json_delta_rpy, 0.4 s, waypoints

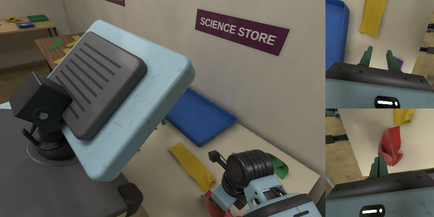R 424 -240 170, 1 12 -99, 100 0 1, 2. L 525 152 143, -2 -37 -93, -100 5 0, 39. Base. Camera 125 -311 714, 53 58 -62, 75 -66 2

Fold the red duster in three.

{"right": {"position": {"x": 9.6, "y": 1.8, "z": 70.2}, "rotation": {"roll": 7.3, "pitch": 0.1, "yaw": 0.3}, "grip": 0.03}, "left": {"position": {"x": -17.5, "y": 12.7, "z": 13.4}, "rotation": {"roll": -16.2, "pitch": 1.0, "yaw": 1.9}}, "base": {"forward": 0.0, "left": 0.1, "turn_left": 0.0}}
